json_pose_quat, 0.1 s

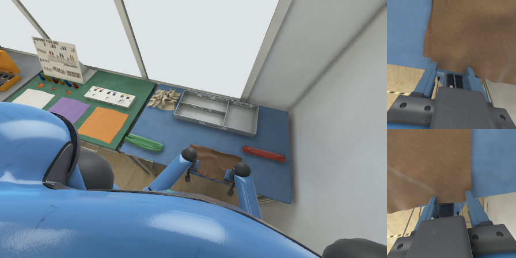R 320 -132 26, 0 0 -100, 0 -100 0, 54. L 321 109 26, 0 0 -100, 0 -100 0, 54. Base. Camera 94 20 896, 49 15 -86, 29 -96 0
{"right": {"position": [0.320, -0.132, 0.026], "rotation": [0.001, -1.000, -0.002, 0.000], "gripper": 0.054}, "left": {"position": [0.321, 0.109, 0.026], "rotation": [0.000, 1.000, 0.002, 0.002], "gripper": 0.054}, "base": [0.000, 0.000, 0.000]}

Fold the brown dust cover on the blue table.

{"right": {"position": [0.320, -0.132, 0.017], "rotation": [0.002, -1.000, -0.002, 0.001]}, "left": {"position": [0.322, 0.109, 0.017], "rotation": [0.000, 1.000, 0.002, 0.001]}}
